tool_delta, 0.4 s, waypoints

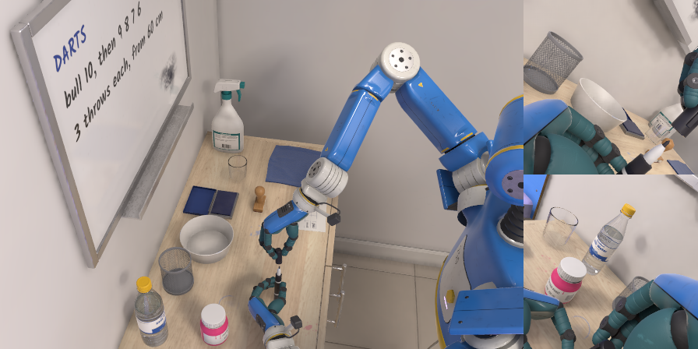R 57 979 809, 1 99 -14, -99 -1 -12, 7, tips 16 35 124, 24 58 125, 6 57 125. L 54 1080 787, 41 12 90, 91 -6 -41, 11, tips 16 -33 125, 22 -58 125, 5 -59 125. Base. Camera 1149, 1 67 74, 100 -2 0

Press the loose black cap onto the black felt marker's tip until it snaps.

R498500500500500500493t500509497i499494498m500496498 L500500500500500500489t500489497i499507498m500503499 B500500500
